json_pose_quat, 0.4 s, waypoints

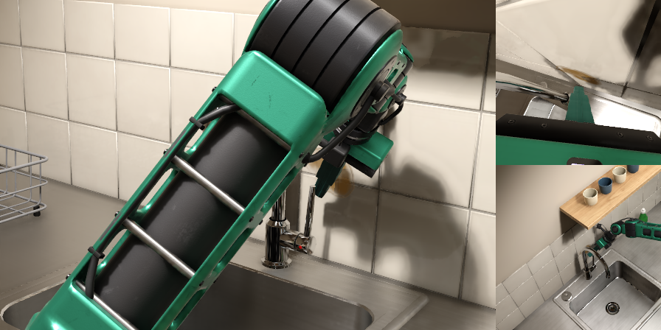R 974 42 319, 40 50 -76, 23 -86 -44, 0. Camera -32 -527 688, 78 56 -28, 59 -81 2
{"arm": {"position": [0.974, 0.042, 0.319], "rotation": [0.252, -0.937, -0.062, -0.232], "gripper": 0.000}}

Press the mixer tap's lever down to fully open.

{"arm": {"position": [0.942, 0.048, 0.311], "rotation": [0.251, -0.926, -0.075, -0.272]}}
